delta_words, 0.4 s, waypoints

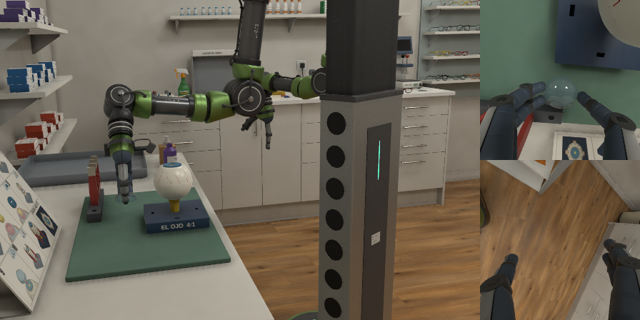R 60 389 2045, -29 91 31, -62 -42 66, 126, tips 0 -75 146, 12 74 147, -12 74 147. L -303 369 1210, -1 100 1, 22 1 -98, 46, tips 0 34 146, 12 -29 147, -12 -29 147. Base. Camera 448, -1 23 97, 100 2 0

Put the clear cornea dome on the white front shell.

R right 0i500500500m500500500 L right 84 up 121 near 21 tipaway 0 close 15t500493499i500505499m500504499 B500500500
